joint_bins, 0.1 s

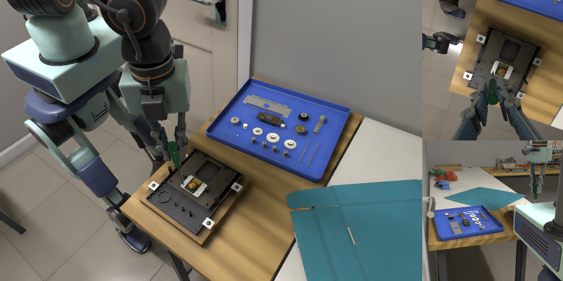R joints 65 38 65 119 -45 52 -98, 431 -99 164, 1 -1 -100, 84 54 0, 16. Torso joints 389. Base. Camera 701 -335 585, -39 52 -75, 84 54 -6

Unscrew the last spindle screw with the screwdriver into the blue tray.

134 129 135 130 125 129 122 0 128 128 128 128
